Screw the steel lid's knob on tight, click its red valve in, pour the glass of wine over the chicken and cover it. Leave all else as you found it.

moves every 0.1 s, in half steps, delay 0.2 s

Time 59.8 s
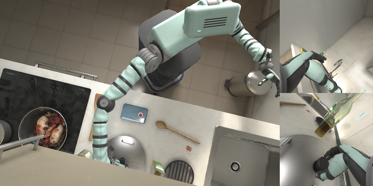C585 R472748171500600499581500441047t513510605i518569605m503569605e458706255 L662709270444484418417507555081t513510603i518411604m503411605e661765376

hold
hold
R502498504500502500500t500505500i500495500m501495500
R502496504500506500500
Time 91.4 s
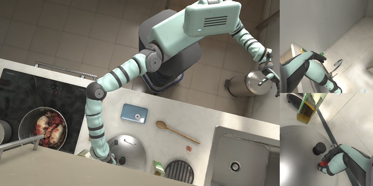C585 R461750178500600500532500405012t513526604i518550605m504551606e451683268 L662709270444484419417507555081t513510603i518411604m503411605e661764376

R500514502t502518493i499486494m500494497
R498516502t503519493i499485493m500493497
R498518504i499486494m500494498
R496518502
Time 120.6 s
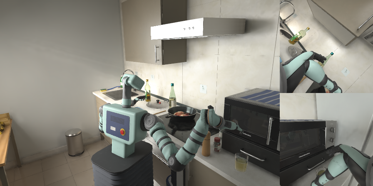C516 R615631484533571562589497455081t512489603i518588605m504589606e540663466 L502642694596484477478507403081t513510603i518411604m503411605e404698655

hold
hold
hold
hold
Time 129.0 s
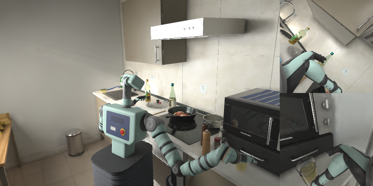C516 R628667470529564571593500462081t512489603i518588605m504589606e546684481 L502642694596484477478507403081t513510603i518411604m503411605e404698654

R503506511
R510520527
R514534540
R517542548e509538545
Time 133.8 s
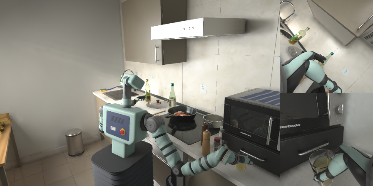C516 R635681487529564571593500462058t513503605i517575607m504573605e549695494 L502642694596484477478507403081t513510603i518411604m503411605e404698654

hold
hold
hold
hold
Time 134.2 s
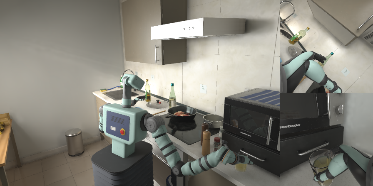C516 R635681487529564571593500462059t513503605i517576608m503572605e549695494 L502642694596484477478507403081t513510603i518411604m503411605e404698654

R497486500
R497474500
R497462500e510488490
R497452500
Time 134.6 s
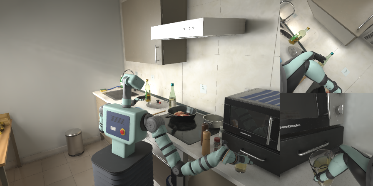C516 R635679487529564571593500462059t512502605i517575608m503572605e549694493 L502642694596484477478507403081t513510603i518411604m503411605e404698654

R494440500
R493432499
R490424499e510464470
R484418499501502499500e508460469
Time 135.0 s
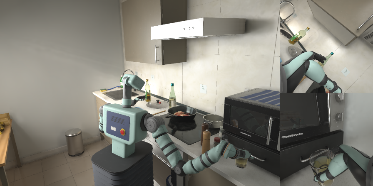C516 R635669487529565571593500462059t512502605i517575608m503572605e551688487 L502642694596484477478507403081t513510603i518411604m503411605e404698655

R479412499e501454462
R472410497e498448459
R466410497e494446458
R462412499e490444459
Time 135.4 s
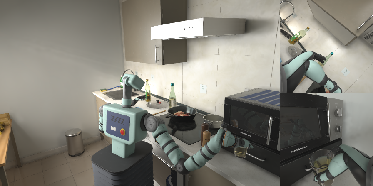C516 R632651487530564571592500461059t512502605i517575608m503572605e552678479 L502642693596484477478507403081t513510603i518411604m503411605e404698654

R458414506500496500500e489446463
R456420516500492500500
R458432537501488499500
R461444557501482499500
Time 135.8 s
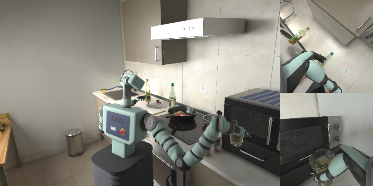C516 R623633487528565571593500463059t512502605i517575608m503572605e549665471 L502642693596484477478507403081t513510603i518411604m503411605e404698655

R465460569500476500500
R468470578500474500500e511484500
R472480582501474499500
R476488586501472499500
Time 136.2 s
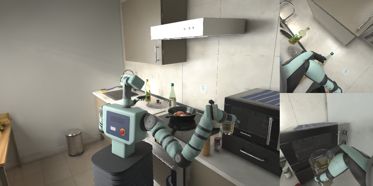C516 R615623501518565574597500477059t512502605i517575608m503572605e549659468 L502642693596484477478507403081t513510603i518411604m503411605e404698655

R478494588500470500500
R479496586501472501500
R480496585503472500500e528502517
R482498586501472499500e533504521
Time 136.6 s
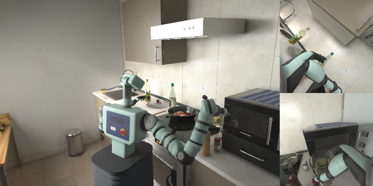C516 R610621520502565576600500497059t512502605i517575608m503572605e553657470 L502642694596484477478507403081t513510603i518411604m503411605e404698655

R482500589501472499500e533500521
R480500588500472500500e537492523
R480500588500472500500
R482498589503472500500
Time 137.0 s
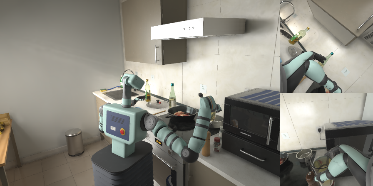C516 R605622540486564575598500519059t512502605i517575608m503572605e561656474 L502642693596484477478507403081t513510603i518411604m503411605e404698655

R482498589501472499500
R482500586501472499500
R482498586503472500500e538484532
R482498589501474499500e540478537
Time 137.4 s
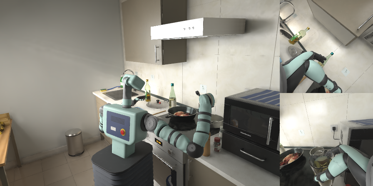C516 R601623560470565570592501539059t512502605i517575608m503572605e569652480 L502642694596484477478507403081t513510603i518411604m503411605e404698655

R482500589501474499500
R482500589503472500500t501525498i500492500m501488498
R482500589503474500500
R483500591501476499500
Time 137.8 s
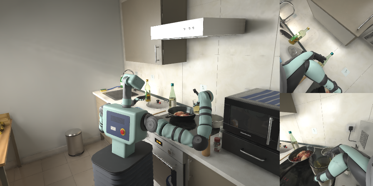C516 R597624579455564562582501558059t512502605i517575608m503572605e577644488 L502642694596484477478507403081t513510603i518411604m503411605e404698654

R485500592503476497500
R488502589504478499500e523430545
R493504578503484500500e523444551
R499504566504488499500e534498562
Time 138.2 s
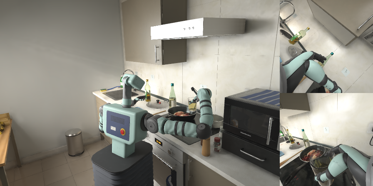C516 R593626600444564552568501573058t511503605i517574607m504573605e583629498 L502642694596484477478507403081t513510603i518411604m503411605e404698654

R502504569504488499500e546536579
R500508582501488499500e546548596
R502512589501490499500e537544602
R502514592503492497500
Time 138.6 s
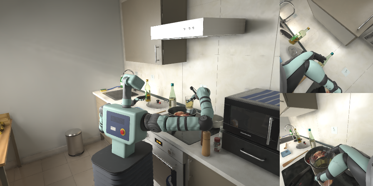C516 R592628616438564546560501580058t511503605i517575607m504573605e591633514 L502642694596484477478507403081t513510603i518411604m503411605e404699655

R505518589503494497500
R509520588
R513522586
R503496497500500500500t503524498m500486498
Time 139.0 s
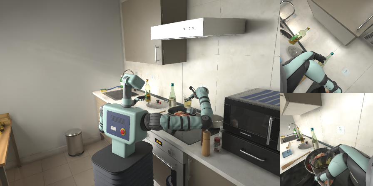C516 R594632635435564542555501584058t511503605i517575607m504573605e595639532 L502642694596483477478507403081t513510603i518411604m503411605e404698654

R504496499500500500500t503526497i500490500m500488498
hold
hold
hold
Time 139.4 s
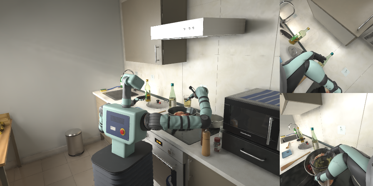C516 R594632634436564542555501583058t512504605i517574607m503573605e595639532 L502642694596483477478507403081t513510603i518411604m503411605e404698654

R500496497
Re500492497
hold
Re500488500
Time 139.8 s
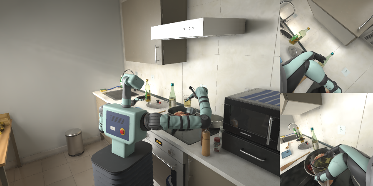C516 R594633635435564542555501583058t512504605i517574607m503573605e595638531 L502642694596483477478507403081t513510603i518411604m503411605e404698654

hold
hold
hold
hold
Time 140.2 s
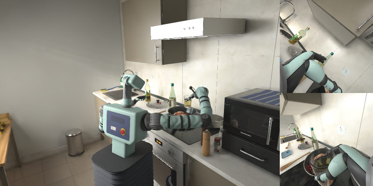C516 R594632635436564542555501584058t512504605i517574607m503573605e595636531 L502642694596484477478507403081t513510603i518411604m503411605e404698654

R499492499 L499494499
R496480496e497488503 L497482497e503488500
R494462494501500499500e494470503 L496464496501500499500e501470496
R494448494e493458504 L494450494e503456494
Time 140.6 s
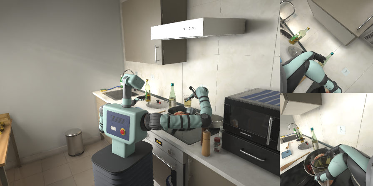C516 R594632635436564542555501584058t512504605i517574607m503573605e595635531 L502642694596484477478507403081t513510603i518411604m503411605e404697654

R496442496e492454509 L494446494e504452499
R499448499e493458510 L496452499e503454500
R499458501e494464509 L499460501e501456499
R499464501e494466506 L501464501e501458496
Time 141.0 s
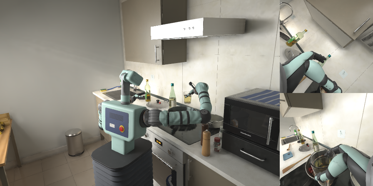C516 R593620634436564542555500584058t512504605i517574607m503573605e593625531 L501630693596483477478508403081t513510603i518411604m503411605e404687654

R500464500e493464504 L500464500e500458494
R500468500e494466506 L497468500e499458493
R499480499e494476506 L497482500499500501500e496466490
hold
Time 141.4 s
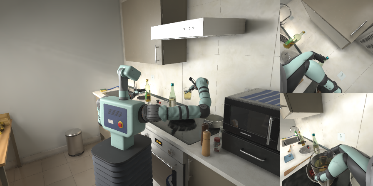C516 R594613634436564542555500584058t512504605i517574607m503573605e591617532 L502623693596483477478508403081t513510603i518411604m503411605e404677652

hold
R500498500499500501500
hold
hold
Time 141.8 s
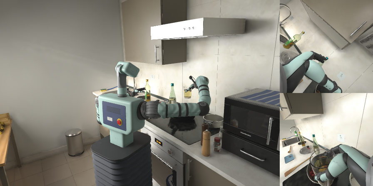C516 R594612634436564542555500584058t512504605i517574607m503573605e591616532 L502622693596484477478507403081t513510603i518411604m503411605e404675651

R497498503501502499500
R499508513 L497496497
R503516523500504500500
R506522531500504500500
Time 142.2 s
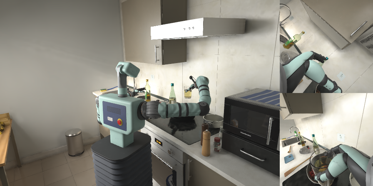C516 R594613636436564542556500583058t512504605i517574607m503573605e591617533 L502622694596484477478507403081t513510603i518411604m503411605e404676651

R509530537500506500500
R509534542501506499500
R511540551501508499500
R511548557499510499500
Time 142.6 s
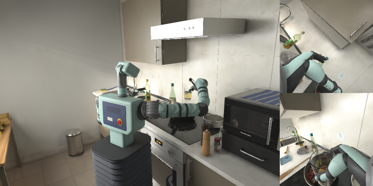C516 R596620644437564545558501581058t512504605i517574607m503573605e591621540 L502622694596484477478507403081t513510603i518411604m503411605e404676652

R513552561499510499500
R514554565501510499500
R514554565501510496500
R514556565499510493500
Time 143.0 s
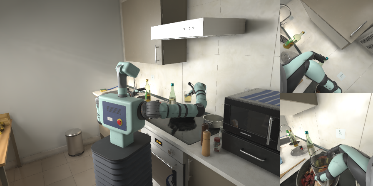C516 R600632657440564548563501578058t512504605i517575607m503574605e588626552 L502622694596484477478507403081t513510603i518411604m503411605e404676651

R516556564496512490500
R514554559493510484500
R511544545490508479500
R509532528490506476500
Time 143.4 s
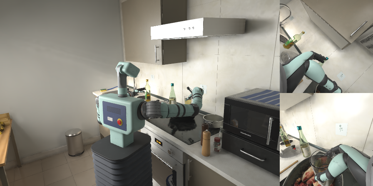C516 R604646672447568550568499573058t512504605i517575607m503574605e582629567 L502622694596484477478507403081t513510603i518411604m503411605e404676651

R504516513489504477500
R503508503489504480500
R501502499491502483500
R499498496494500486500
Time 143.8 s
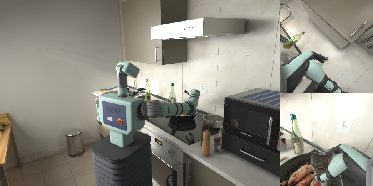C516 R606653678461580545570494571058t512504605i517575607m503573605e579627573 L502622694596483477478507403081t513510603i518411604m503411605e404676651

R499496496496500490500
R499496496497500494500
R497496497497500497500
hold
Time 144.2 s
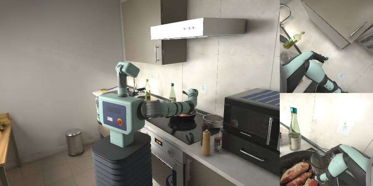C516 R607654678468585542570490571058t512504605i517575607m503573605e579627573 L502622694596484477478507403081t513510603i518411604m503411605e404676651

hold
R499494496
Rt501526497i500489500m500487498
hold
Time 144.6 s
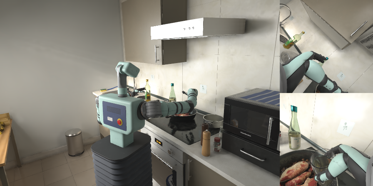C516 R607655678469586541569491571058t512504605i517575607m503573605e579626573 L502622694596484477478507403081t513510603i518411604m503411605e404676651

hold
hold
hold
hold
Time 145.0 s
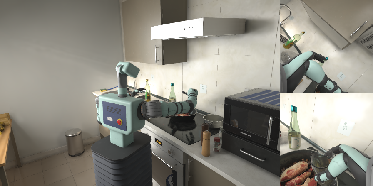C516 R607655678469586541569491571058t512504605i517574607m503573605e579626573 L502622694596484477478507403081t513510603i518411604m503411605e404676651

hold
R499498496497500492500
R500500494493500484500
R499500496490500482500t502527497i500489500m500486498
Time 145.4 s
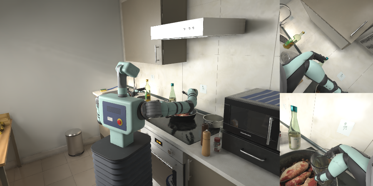C516 R607655678470586541569490571058t512504605i517574607m503573605e579626573 L502622694596484477478507403081t513510603i518411604m503411605e404676651

R497502497487500479500
R494506497487500476500
R494508497487500476500
R497508497487500479500
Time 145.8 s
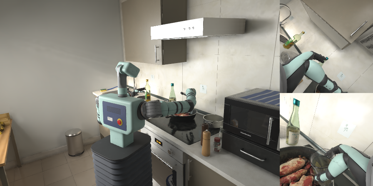C516 R607657678484593534567486572058t512504605i517574607m503573605e579625574 L502622694596484477478507403081t513510603i518411604m503411605e404676651

R496508499489500480500
R496506499490500482500
R494504497491500483500
R494504497491500486500
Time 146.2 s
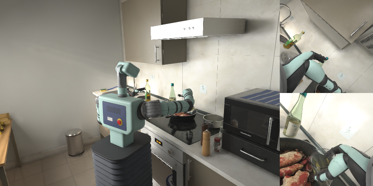C516 R607660678499597525565481574058t513504605i517574607m503573605e577625576 L502622694596484477478507403081t513510603i518411604m503411605e404676651

R496504499491500486500
R496502499491500486500
R496500499491500486500
R493498499493500484500
